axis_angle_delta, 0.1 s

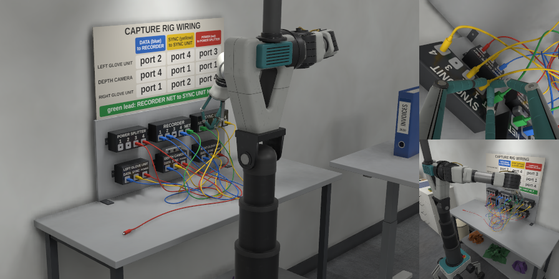R 588 -397 213, 36 -6 -93, -25 95 -16, 4, tips 0 -11 197, 4 6 196, -4 6 197. Base. Camera -1192 1429 843, 68 -69 -26, -71 -70 1

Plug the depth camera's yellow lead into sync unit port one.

position: 0.0 0.1 0.0; rotation: 0.61 -0.59 0.53 0.2; gripper: 3.0; thumb: 0.0 2.1 -0.8; index: -2.2 -1.6 -1.2; middle: 2.2 -1.6 -1.3
base: 0.0 0.0 0.0
